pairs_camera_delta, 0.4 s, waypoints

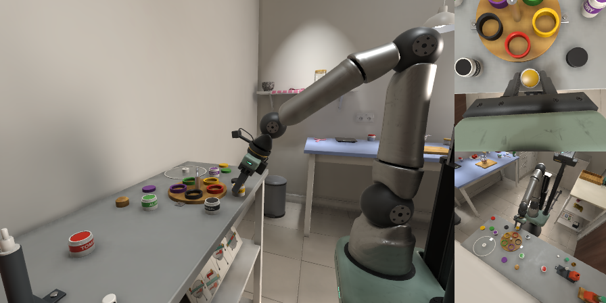R 36 111 711, -43 84 34, 34 -20 92, 41. Base. Camera 288, -1 -98 -21

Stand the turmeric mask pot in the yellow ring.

position x=-9 y=-25 z=+3 rotation rx=+0.0 ry=+0.5 rz=+0.1 grip=-10 | base forward=+0 left=+0 turn_left=+0.0
